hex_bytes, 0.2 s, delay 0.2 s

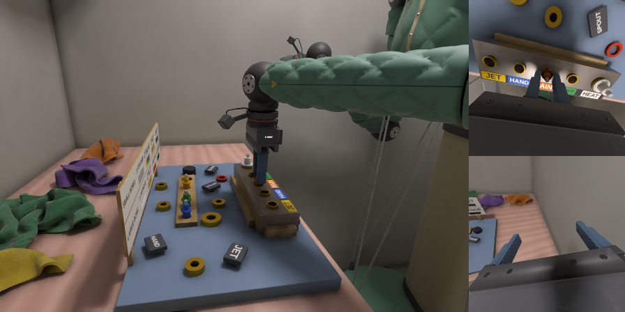R 115 22 1061, -91 37 18, 5 -34 94, 110. L 61 234 574, 0 100 0, -17 0 99, 23. Camera 322, 0 31 95, 100 -1 0

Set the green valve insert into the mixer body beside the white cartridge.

80080180080080080000081380775F800800800C97
